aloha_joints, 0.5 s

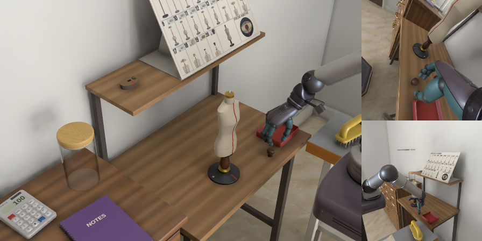R joints 78 65 51 105 -16 35 -91, 431 -158 69, 0 0 -100, 50 87 0, 37, tips 15 21 124, 24 72 125, 6 73 125, -10 40 66, -21 39 60. Torso joints 665. Base. Camera -146 976 1070, 54 -59 -60, -74 -67 0
[1.355, 1.137, 0.887, 1.826, -0.282, 0.614, -1.593, 0.39, 0.015, 0.021, 0.124, 0.024, 0.072, 0.125, 0.006, 0.073, 0.125, -0.010, 0.040, 0.066, -0.021, 0.039, 0.060, 0.665, 0.000, 0.000, 0.000]

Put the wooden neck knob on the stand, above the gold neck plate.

[1.298, 1.194, 0.847, 1.811, -0.302, 0.550, -1.586, 0.39, 0.015, 0.020, 0.124, 0.024, 0.073, 0.125, 0.006, 0.073, 0.125, -0.010, 0.040, 0.066, -0.021, 0.039, 0.060, 0.665, 0.000, 0.000, 0.000]
